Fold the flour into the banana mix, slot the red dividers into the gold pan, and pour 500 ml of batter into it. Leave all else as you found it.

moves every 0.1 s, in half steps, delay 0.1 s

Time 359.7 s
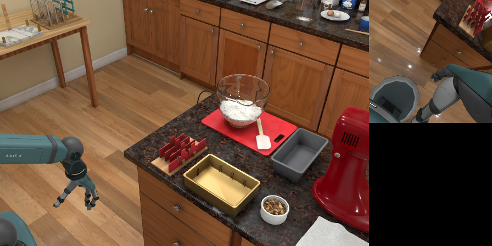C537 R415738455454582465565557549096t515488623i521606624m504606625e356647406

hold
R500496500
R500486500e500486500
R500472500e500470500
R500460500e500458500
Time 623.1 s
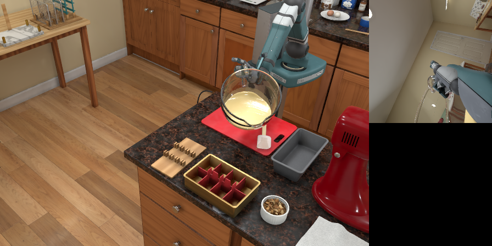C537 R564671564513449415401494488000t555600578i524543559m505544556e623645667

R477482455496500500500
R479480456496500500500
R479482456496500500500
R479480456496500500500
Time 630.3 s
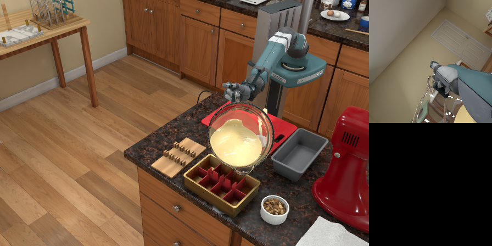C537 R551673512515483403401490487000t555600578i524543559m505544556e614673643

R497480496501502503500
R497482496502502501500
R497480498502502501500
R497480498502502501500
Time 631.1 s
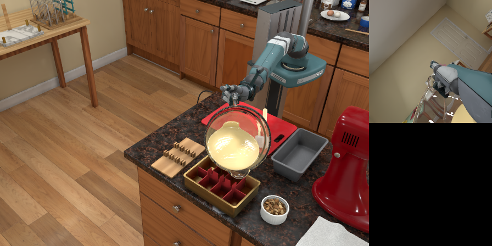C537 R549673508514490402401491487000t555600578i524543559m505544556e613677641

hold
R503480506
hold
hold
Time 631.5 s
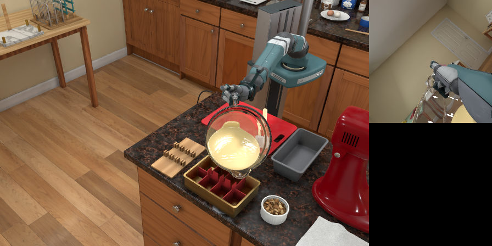C537 R549673508514490402401490487000t555600578i524543559m505544556e613677641

hold
hold
hold
hold
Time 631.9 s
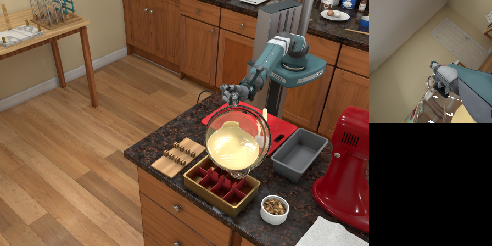C537 R549673508514490402401490487000t555600578i524543559m505544556e613677641

hold
hold
hold
hold
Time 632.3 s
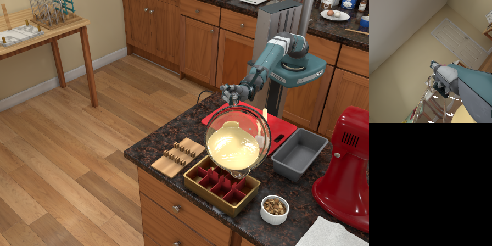C537 R549673508514490402401490487000t555600578i524543559m505544556e613677641

hold
hold
hold
hold
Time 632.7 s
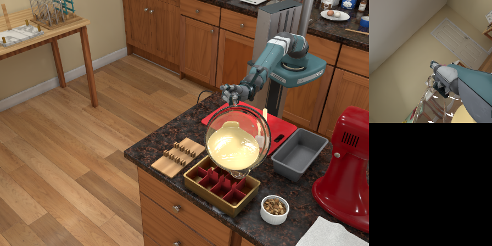C537 R549673508514490402401490487000t555600578i524543559m505544556e613677641

hold
hold
R502480505
R501480503499500502500
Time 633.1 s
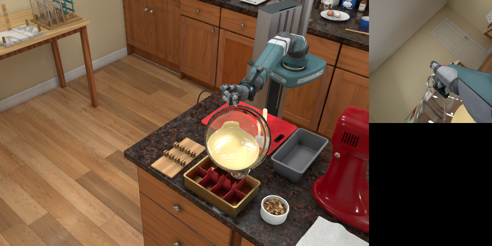C537 R549673508514490402401490487000t555600578i524543559m505544556e613677641

hold
R501482503
R500482504499500502500
R498482503
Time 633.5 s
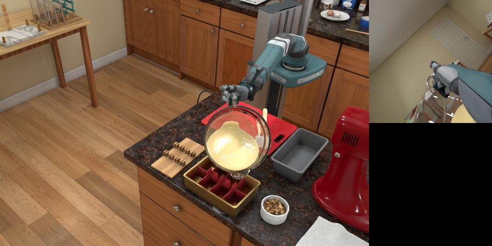C537 R548673507514491401401491487000t555600578i524543559m505544556e612679640

R500480504501502503500
R501478503
R501480503501500503500
R501482503
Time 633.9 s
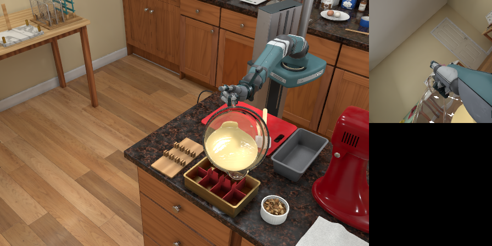C537 R547673507514493401401491487000t555600578i524543559m505544556e612681640

R500482504
R500480504499500502500
R500478504501500503500
R500480504503500504500
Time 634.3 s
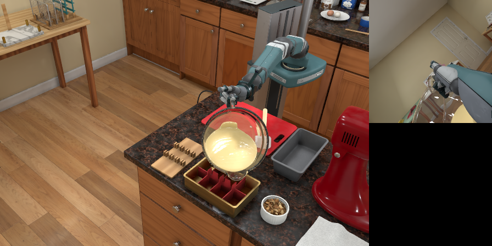C537 R547673506514494401401491487000t555600578i524543559m505544556e611683639

hold
hold
R503480506
R503480506499500502500
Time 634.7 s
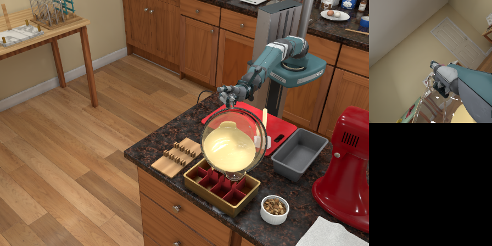C537 R546673505513496401401490487000t555600578i524543559m505544556e611685638

hold
hold
hold
hold
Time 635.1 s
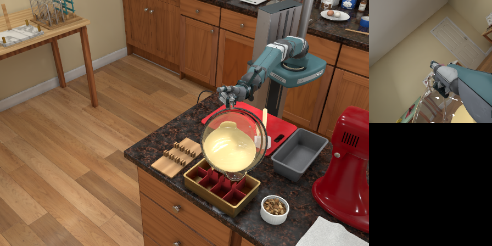C537 R546673505513496401401491487000t555600578i524543559m505544556e611685638

hold
R505482507
Re502488501
Re502478501
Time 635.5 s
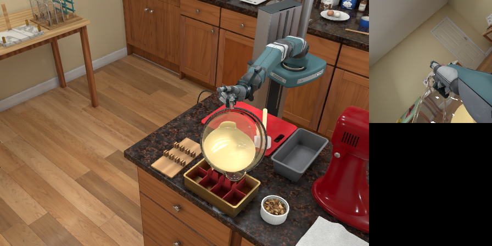C537 R546673505513496401401491487000t555600578i524543559m505544556e611685638

Re502472501
Re502472501
Re502468501
Re500464500
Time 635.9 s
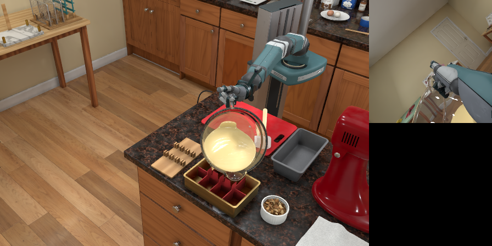C537 R546673505513496401401491487000t555600578i524543559m505544556e611679638

Re500462500
Re500462500
Re499464497
Re499464497
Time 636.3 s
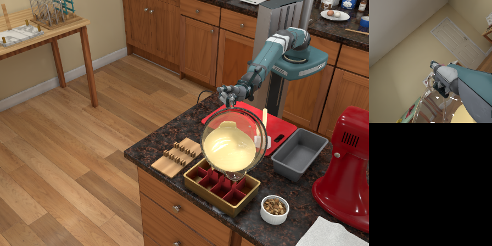C537 R546673505513496401401491487000t555600578i524543559m505544556e610671638

Re499464497
Re499466497
Re499468497
Re499470497
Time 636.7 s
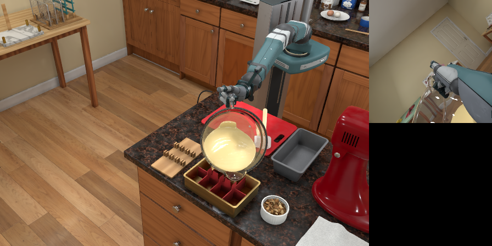C537 R546673505513496401401491487000t555600578i524543559m505544556e610665637

Re499472497
Re499474497
Re499476497
Re499480497
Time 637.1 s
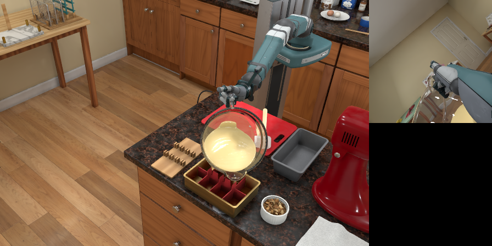C537 R546673505513496401401491487000t555600578i524543559m505544556e610661636

R503482506
Re500486500
hold
hold
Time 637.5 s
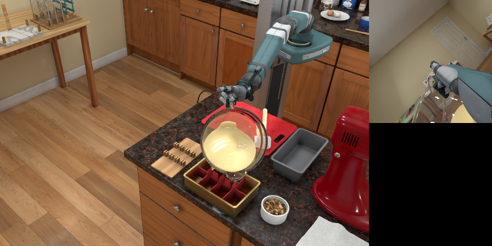C537 R546673505513496401401491487000t555600578i524543559m505544556e609657636

hold
R504480505
hold
hold
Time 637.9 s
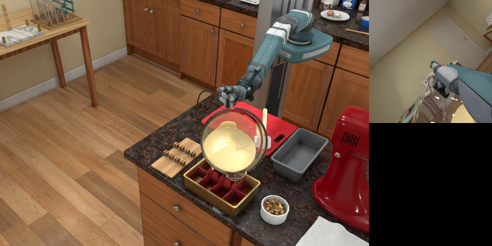C537 R546673505513496401401491487000t555600578i524543558m505544556e609658636

hold
R504480505501500503500
R505478503503500504500
R508476502503500504500
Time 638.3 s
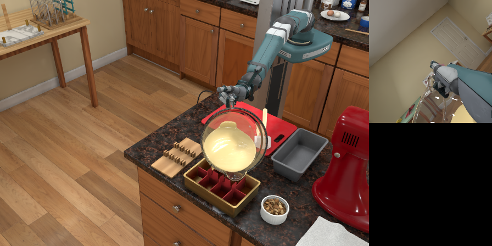C537 R546673505513497401401491487000t555600578i524543558m505544556e609658636

R508476502503500504500
R506476501
R506478501503500504500
R506478501
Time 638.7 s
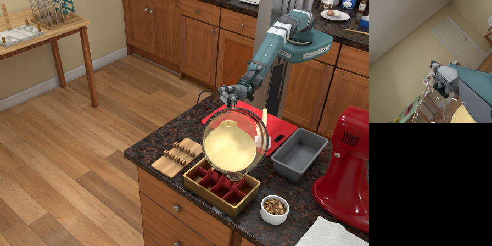C537 R547672504514499401401490486000t555600578i524543558m505544556e610658635

R505478503503500504500
R505478503503500504500
R506476501503500504500
R506476501503500504500
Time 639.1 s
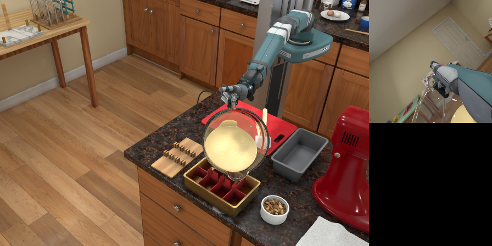C537 R547672503514502401402489486000t555600578i524543558m505544556e610658635

R506476501503500504500
R503478502503500504500
R503480502503500504500
R503480502503500502500
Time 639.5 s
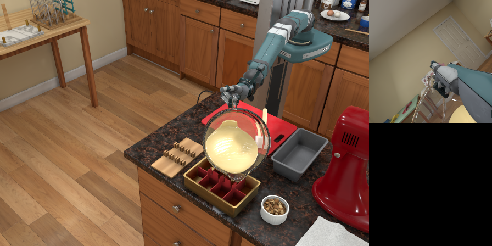C537 R548672502514503401402489486000t555600578i524543558m505544556e610659635

R503482502505500503500
R503480504
R503480504503500504500
R503480502503500502500
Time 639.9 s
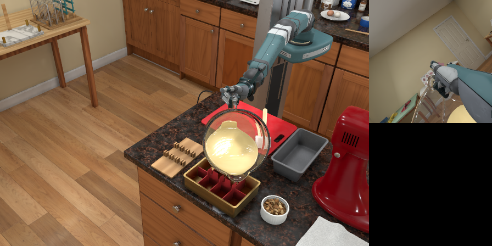C537 R548672501514506401402488485000t555600578i524543558m505544556e610661635

R503480502503500502500
hold
R503480506
hold
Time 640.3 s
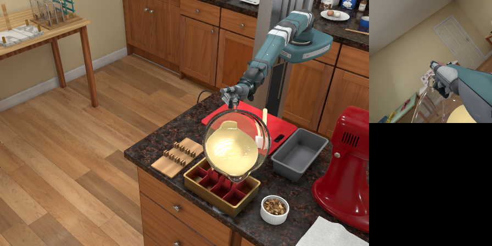C537 R548672500514508401402489485000t555600578i524543558m505544556e610662634

hold
hold
hold
R502482508503500502500
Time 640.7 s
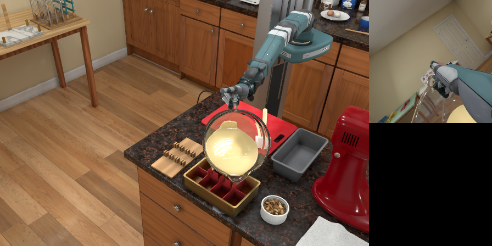C537 R548672500515508401402489485000t555600578i524543558m505544556e610662634

hold
hold
hold
hold
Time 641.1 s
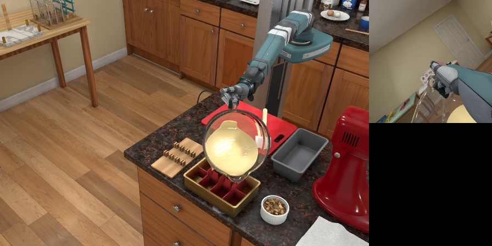C537 R548672500514509401402489485000t555600578i524543558m505544556e610662634

R502482508503500502500
hold
R501480507
hold
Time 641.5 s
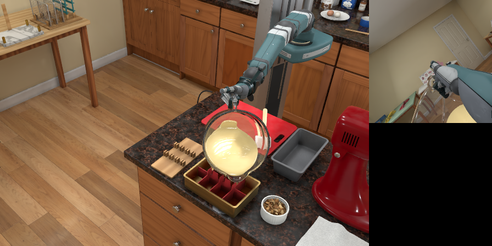C537 R547672500514509401402489485000t555600578i524543558m505544556e610662634

hold
hold
R502482508502500501500m500503496
hold
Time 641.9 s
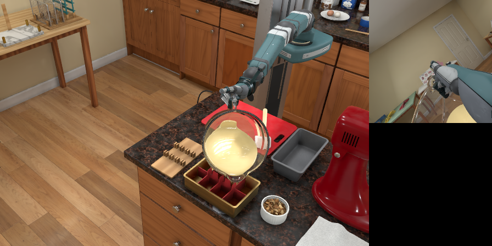C537 R547672500514510401402489485000t555600578i524543558m505544556e610662634

hold
hold
hold
hold
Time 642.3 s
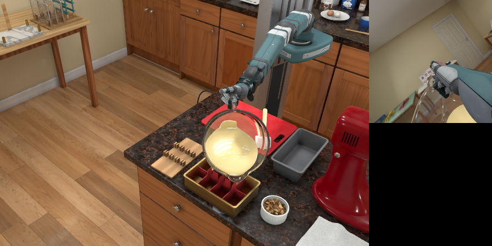C537 R547672500514510402402490485000t555600578i524543558m505544556e610662634

hold
hold
hold
hold
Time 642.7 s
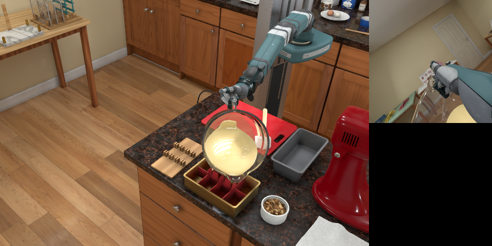C537 R547672500514510402402490485000t555600578i524543558m505544556e610662634

hold
R505480507
R506480506
R509480505 B500500499
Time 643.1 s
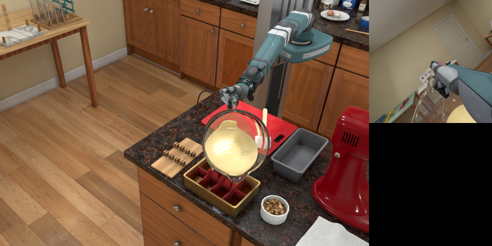C537 R547672500514510402402490485000t555600578i524543558m505544556e610662634

B500500497
B501500496
R508480507 B501500494
R513480505501498503500 B501500493
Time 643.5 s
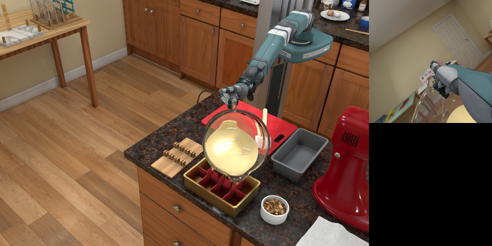C537 R547672500514510401402490485000t555600578i524543558m505544556e610662634

R517480503 B501500492
R520482502 B501500492
R526482499503496502500 B501500491
R531480499 B501500490
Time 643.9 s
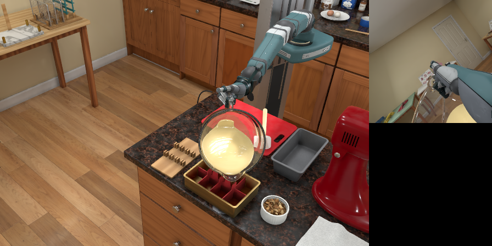C537 R544672501513510401402490486000t555600578i524543558m505544556e609661634

R531478499501496503500 B502500488
R531480497501496503500 B502500487
R535482495501496503500 B502500486
R540482495502494501500 B501500486
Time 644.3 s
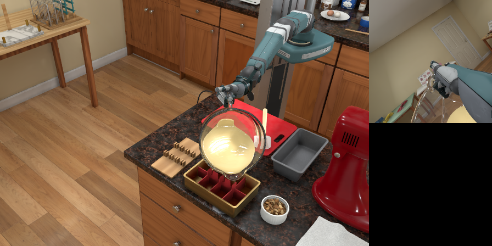C537 R543672502512510401401490487000t555600578i524543558m505544556e608659634

R542480494502494501500 B502500485
R546478491501494503500 B502500484
R547480490501494503500 B502500482
R551482487502494501500 B502500482
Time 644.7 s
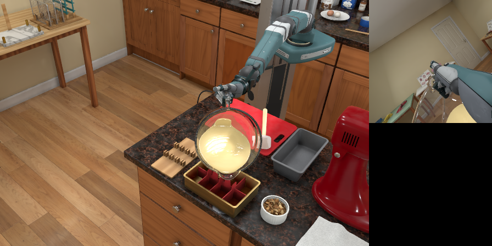C537 R542672503511509401401490488000t555600578i524543558m505544556e608657634

R552482490502492501500 B503500481
R557482488503492504500 B503500480
R559480485503492504500 B503500479
R561480486502492501500 B503500479
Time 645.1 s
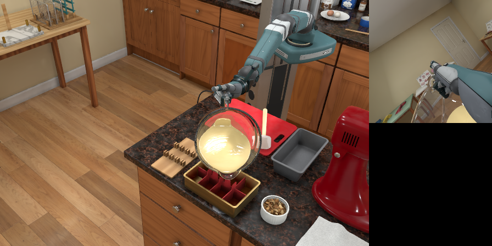C537 R541672503511510401401490488000t555600578i524543558m505544556e608654634

R563480485502492501500 B503500479
R567482483501490503500 B503500478
R567482483501490503500 B503500477
R568482481502490501500 B503500476
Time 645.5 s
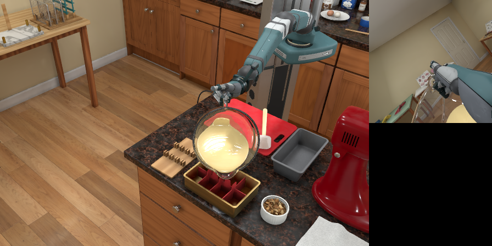C537 R540672503510510401401490489000t555600578i524543558m505544556e607652633

R570480482502490501500 B503500476
R573480481501490503500 B503500476
R573480481501490503500 B503500475
R575482478503490502500 B503500475
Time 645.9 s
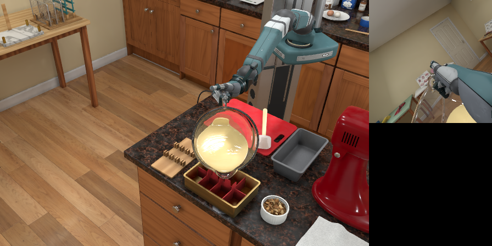C537 R539672504510509401401490489000t555600578i524543558m505544556e607649633

R576482479503490502500 B503500474
R579482478502488501500 B503500475
R579480478501490503500 B503500474
R579482478501488503500 B504500474
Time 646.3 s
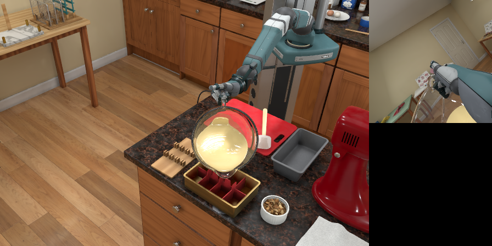C537 R539672504509510401401490490000t555600578i524543558m505544556e606646632

R579480478501488503500 B504500474
R580482476502488501500 B503500474
R580482476502488501500 B503500474
R579482478502488501500 B504500474
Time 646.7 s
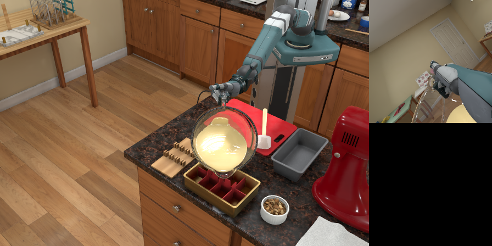C537 R539672504509510401401490490000t555600578i524543558m505544556e606644631

R580482476503488502500 B504500474
R581482474501488503500 B503500474
R579482478501488503500 B503500475
R579482478502488501500 B503500475
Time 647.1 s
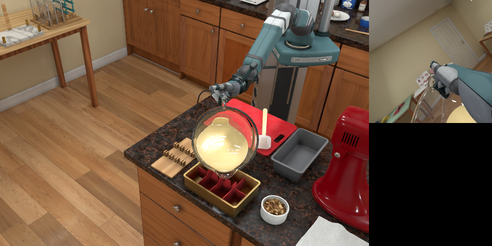C537 R539672504509510401401490490000t555600578i524543558m505544556e606642631

R580482476502488501500 B503500475
R577482477501488503500 B503500475
R576482479501488503500 B503500476
R576482479503490502500 B503500476
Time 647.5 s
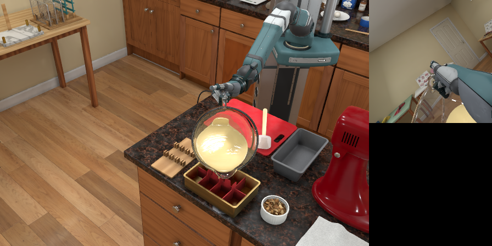C537 R539672504509509401401490490000t555600578i524543558m505544556e605640630

R576482479503488502500 B503500477
R574482479501490503500 B503500477
R572482478501490503500 B503500478
R572484478502490501500 B503500479
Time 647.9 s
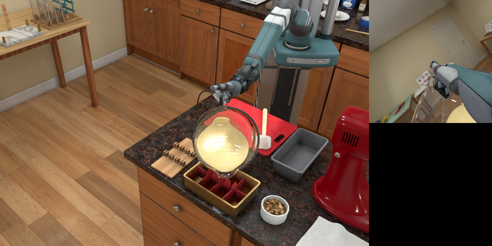C537 R540672504510510401401490489000t555600578i524543558m505544556e605637629

R569482479502490501500 B503500480
R568482481502490501500 B503500480
R564484483502490501500 B503500481
R562484484502490501500 B502500481
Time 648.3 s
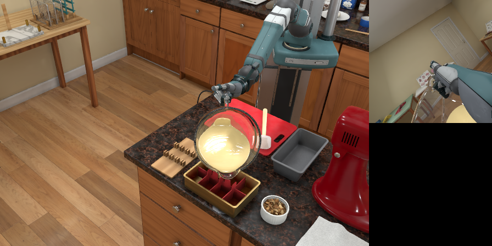C537 R541672503511510401401490488000t555600578i524543558m505544556e605636628

R559482485501492503500 B502500482
R558482487501492503500 B502500483
R556484486503492504500 B502500485
R554484485503492502500 B502500485
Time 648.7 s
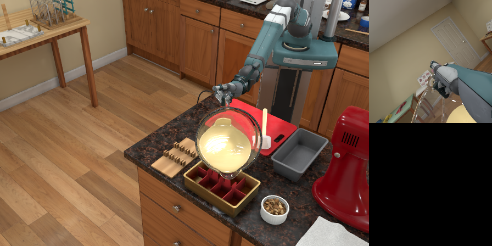C537 R542671503511509401401490488000t555600578i524543558m505544556e605635628

R551482487502492501500 B502500486
R547482490502492501500 B502500487
R544484491502494501500 B502500488
R542484491501494503500 B501500489
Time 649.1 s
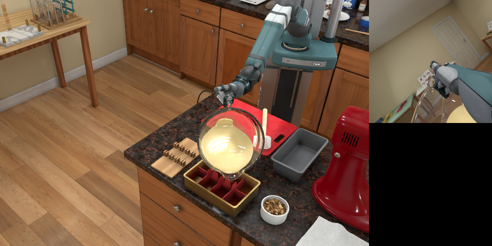C537 R543672502512510401401490487000t555600578i524543558m505544556e605634628

R540484490501494503500 B501500490
R536482493501494503500 B501500492
R532482495 B501500493
R531484494502496501500 B501500494
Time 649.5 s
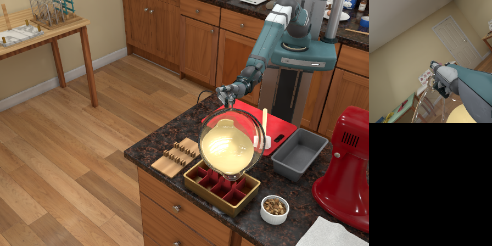C537 R545672501513509401402490486000t555600578i524543558m505544556e605634627

R527482497502496501500 B501500494
R522482498 B501500495
R518482501
R517484503503498504500 B500500498
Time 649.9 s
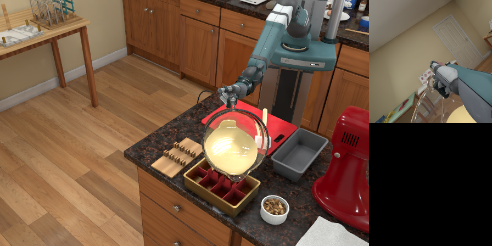C537 R546672500514509401402490485000t555600578i524543558m505544556e605633627

R515482502
R512482502502498501500
R512484502
hold
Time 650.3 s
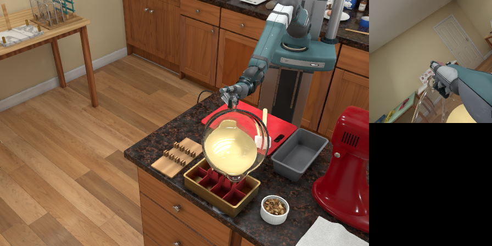C537 R547671500514510402402490485000t555600578i524543558m505544556e606633627

hold
hold
hold
R501486503505500503500
